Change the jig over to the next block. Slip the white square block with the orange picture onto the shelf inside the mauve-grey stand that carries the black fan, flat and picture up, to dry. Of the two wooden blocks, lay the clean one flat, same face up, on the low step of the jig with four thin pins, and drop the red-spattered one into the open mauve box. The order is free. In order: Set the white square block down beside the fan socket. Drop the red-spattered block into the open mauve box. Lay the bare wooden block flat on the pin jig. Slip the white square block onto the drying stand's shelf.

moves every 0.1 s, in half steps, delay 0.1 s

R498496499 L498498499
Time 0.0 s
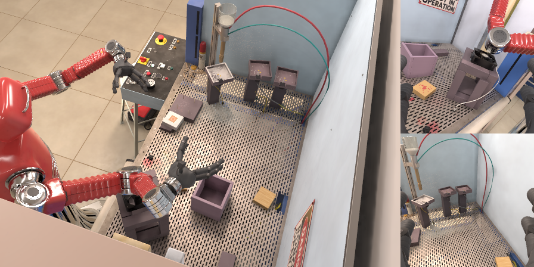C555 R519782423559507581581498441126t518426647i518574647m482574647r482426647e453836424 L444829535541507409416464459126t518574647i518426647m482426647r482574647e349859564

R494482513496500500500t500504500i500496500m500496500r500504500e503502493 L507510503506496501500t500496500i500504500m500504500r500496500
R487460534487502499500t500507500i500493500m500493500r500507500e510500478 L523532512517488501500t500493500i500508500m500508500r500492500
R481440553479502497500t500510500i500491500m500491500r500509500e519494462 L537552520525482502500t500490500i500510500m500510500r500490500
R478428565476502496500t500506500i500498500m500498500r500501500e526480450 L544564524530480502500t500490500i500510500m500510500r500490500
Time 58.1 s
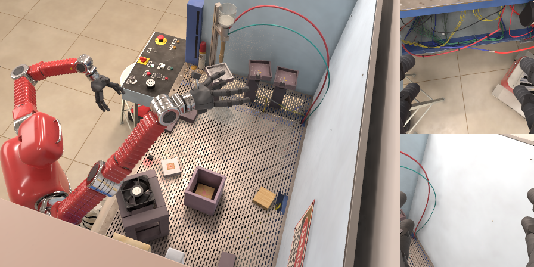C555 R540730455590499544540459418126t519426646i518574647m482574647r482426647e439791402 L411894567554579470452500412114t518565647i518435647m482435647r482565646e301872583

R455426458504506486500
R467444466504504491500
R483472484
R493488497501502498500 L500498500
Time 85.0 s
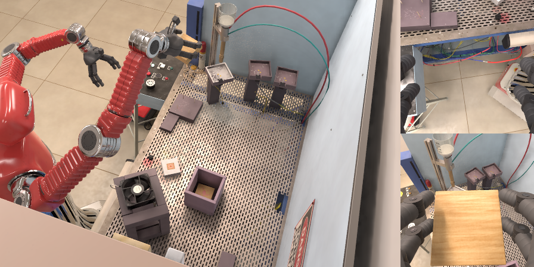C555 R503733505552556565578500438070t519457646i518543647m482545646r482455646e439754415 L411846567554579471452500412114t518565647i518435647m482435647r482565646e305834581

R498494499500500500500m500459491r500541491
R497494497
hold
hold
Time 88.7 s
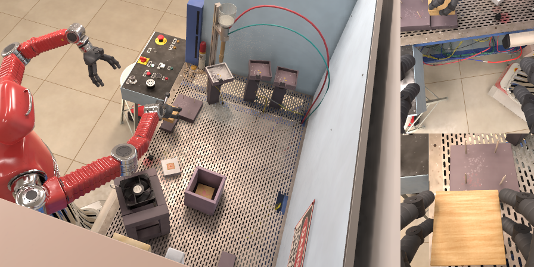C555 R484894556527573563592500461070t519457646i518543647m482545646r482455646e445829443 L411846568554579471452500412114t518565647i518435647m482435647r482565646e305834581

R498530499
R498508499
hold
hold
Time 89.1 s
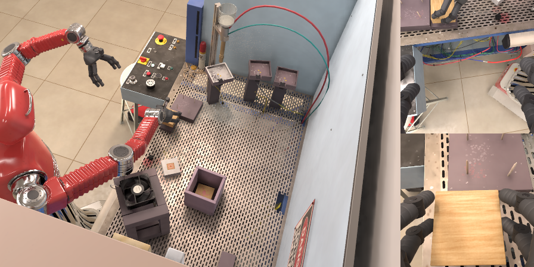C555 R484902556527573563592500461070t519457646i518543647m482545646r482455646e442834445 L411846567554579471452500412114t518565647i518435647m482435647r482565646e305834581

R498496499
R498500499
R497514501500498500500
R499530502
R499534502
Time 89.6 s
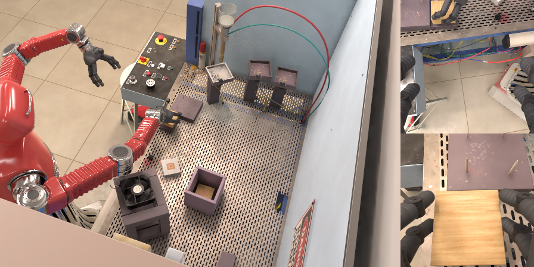C555 R484905556526573563592500462070t519457646i518543647m482545646r482455646e440837447 L411846567554579471452500412114t518565647i518435647m482435647r482565646e305834581

R497524501t500498500i500503499m500461491r500539491
R498512499t500494500i500506500m500464493r500536493
Rt500491500i500509500m500468495r500532495
Rt500491500i500509500m500472497r500529497
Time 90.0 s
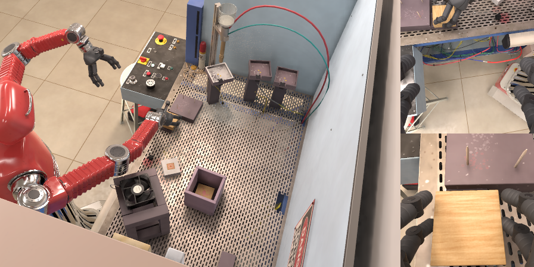C555 R484909557526573563592500462081t519451647i518548647m482545647r482455646e437840448 L411846567554579471452500412114t518565647i518435647m482435647r482565646e305834581

Rm500473498r500527498
Rm500475498r500526498
Rm500476498r500524498
Ri500501500m500478498r500522498
Rm500479498r500520498
Rm500481499r500519499
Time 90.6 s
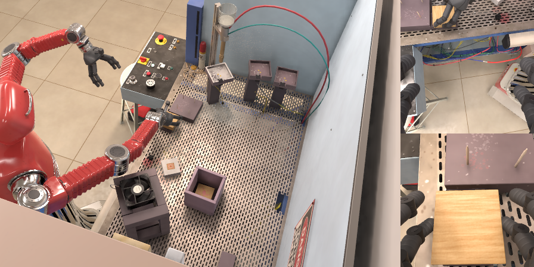C555 R484909557527573563592500462092t519446647i518554647m482546647r482454648e437840448 L411846567554579471452500412114t518565647i518435647m482435647r482565646e305834581

Rm500483499r500517499
Rm500484499r500515499
Rm500486499r500514499
Rm500488499r500512499
Rm500489500r500511500
Rm500491500r500509500
Rm500492500r500507500
Rm500494500r500506500
Rm500496500r500504500
Rm500497500r500503500
Rm500498500r500502499
Rm500500499r500500499
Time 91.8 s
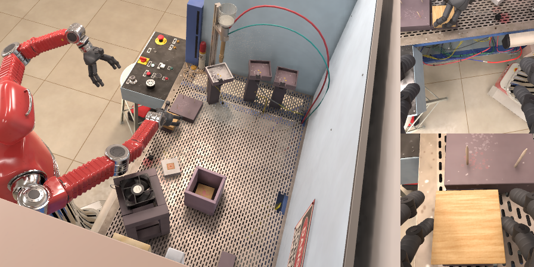C555 R484909557527573563592500461092t519446647i518554647m482547647r482453648e437840448 L411846567554579471452500412114t518565647i518435647m482435647r482565646e305834581

Rm500501499r500499499
Rm500502500r500498500
Rm500503500r500497500
Rm500505500r500495500
Rm500505500r500495500
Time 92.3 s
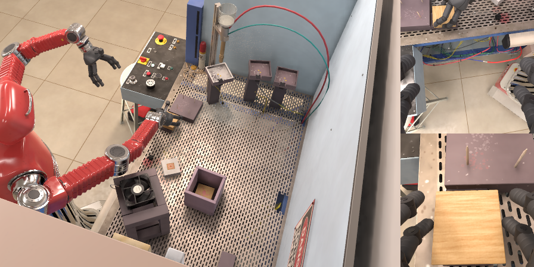C555 R484909557527573563592500462092t519446647i518554647m482551647r482449647e437839448 L411846567554579471452500412114t518565647i518435647m482435647r482565646e305834581

hold
hold
hold
R499492497
R498472499
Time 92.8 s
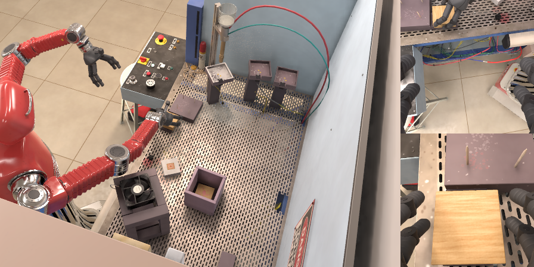C555 R484909557527573563592500461092t519446647i518554647m482554647r482446647e437839448 L411846567554579471452500412114t518565647i518435647m482435647r482565646e305834581

R498448499t500499500i500501500m500501500r500499500
R497424497t500496500i500504500m500505500r500495500
R497412492t500493500i500507500m500507500r500493500
R494408484503500499500
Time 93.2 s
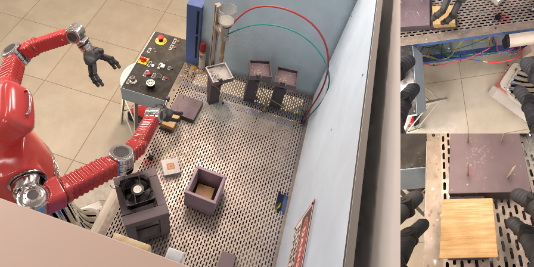C555 R484895556527573563592500461100t519442647i518558647m482558647r482442647e445830443 L411846567554579471452500412114t518565647i518435647m482435647r482565646e305834581

R490414478t500497500
R490432478503500499500
R491450485
R494472493
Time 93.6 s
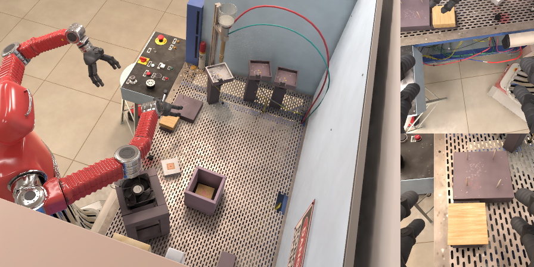C555 R483882552528571565592499461106t519439647i518561647m482561647r482439647e451821437 L411846567554579471452500412114t518565647i518435647m482435647r482565646e305834581

hold
hold
hold
hold
R498490499 L498490499e502490501
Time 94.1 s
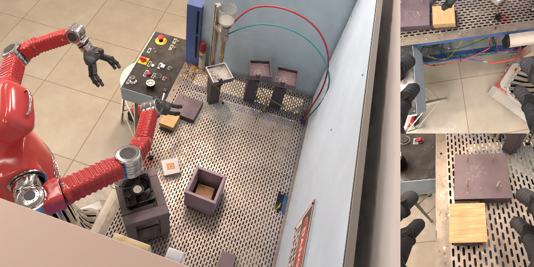C555 R482880552528571565592500461106t519439647i518561647m482561647r482439647e453819435 L411846567554579471452500412114t518565647i518435647m482435647r482565646e305834581

R498478499e498484499 L498480499e499478502
R500464500e497476497 L498466499e498466499
R499456497e497470497 L498456499e500458500
R499446497e497462497 L498446499e504456502
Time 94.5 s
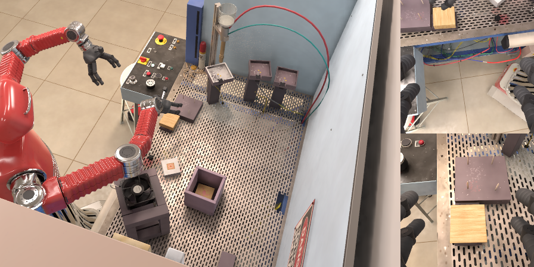C555 R482875552528571565592500461106t519439647i518561647m482561647r482439647e452815435 L411841567554579471452500412114t518565647i518435647m482435647r482565646e305827581

R498448499e497464497 L498450499e504458500
R497454501e496466498 L499454497e501460498
R498460499e496466500 L499458497e500458500
R498460499e496464498 L498458499e500460500
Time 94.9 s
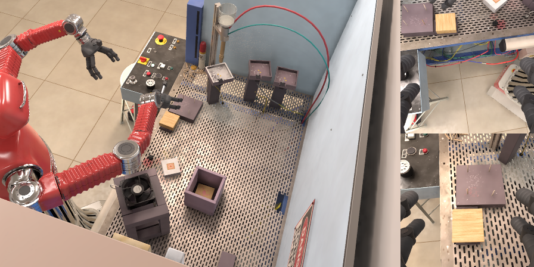C555 R482865552528571565592500461106t519439647i518561647m482561647r482439647e451807435 L411832567554579471452500412114t518565647i518435647m482435647r482565646e305819581

R498462499e498466499 L498462499e499462497
R498460499e496466498 L498462499e498462499
R498460499e498468499 L498462499e499462497
R498458499e498466499 L498458499e500460500
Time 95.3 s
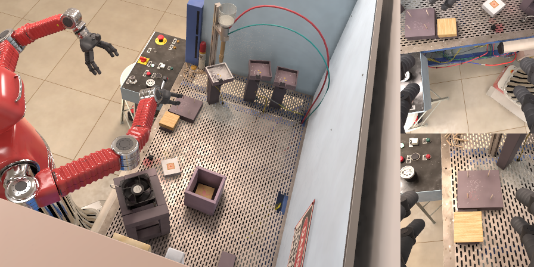C555 R482859552527571565592500461106t519439647i518561647m482561647r482439647e451801435 L411825567554579471452500412114t518565647i518435647m482435647r482565646e305813581

R500462500e498468499 L498462499e500462500
R500466500e498470499 L498466499e500466500
R498468499e498474499 L498468499e501470498
R498464499e498470499 L498464499e501466498
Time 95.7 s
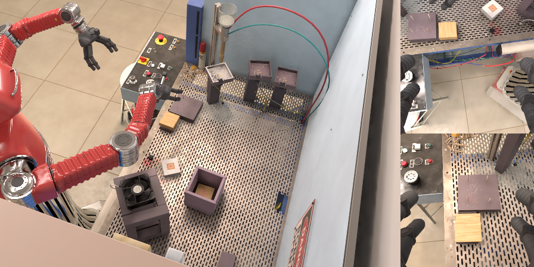C555 R482851552527571565592500461106t519439647i518561647m482561647r482439647e451795435 L411817567554579471452500412114t518565647i518435647m482435647r482565646e305805581

R498460499e498466499 L498460499e500462500
R498460499e498468499 L498460499e500462500
R498462499e498470499 L498462499e500462500
R498462499e498468499 L500462500e500462500
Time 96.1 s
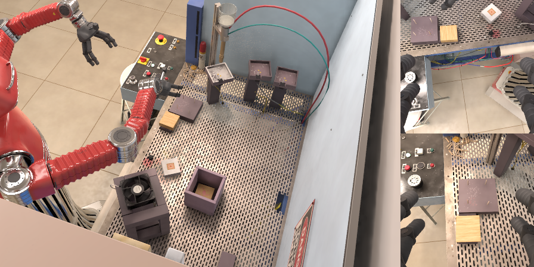C555 R482843552527571565592500461106t519439647i518561647m482561647r482439647e450787435 L411809567554579471452500412114t518565647i518435647m482435647r482565646e305796581

R498464499e498468499 L498462499e500462500
R498468499e498472499 L498468499e498464499
R498478499e498480499 L498478499e495466498
hold
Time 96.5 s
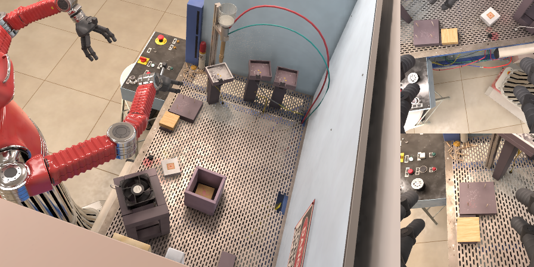C555 R482837552527571565592500461106t519439647i518561647m482561647r482439647e450782435 L411803567554579471452500412114t518565647i518435647m482435647r482565646e305790581

hold
hold
L498496499
hold
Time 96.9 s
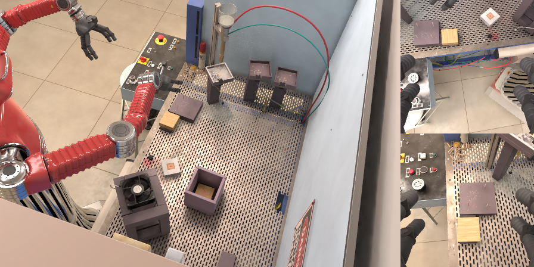C555 R482837552527571565592500461106t519439647i518561647m482561647r482439647e450781435 L411802568554579471452500412114t518565647i518435647m482435647r482565646e304788580

R493492497505498502500t500499500i500501500m500501500r500499500
R478484495515494505500
R464476488524490510500
R454470486530488515500
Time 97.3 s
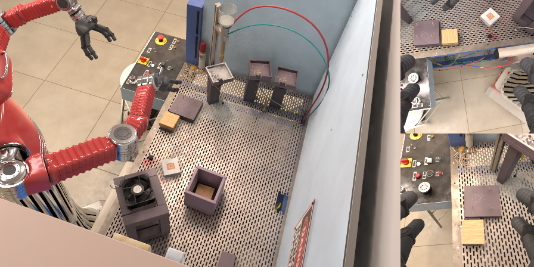C555 R479835552524567570593504464108t519438647i518562647m482561647r482439647e451781432 L411802568554579470452500412114t518565647i518435647m482435647r482565646e304788580

R449468487533486519500
R448470488532484521500
R452470490529484524500
R454472491526484525500
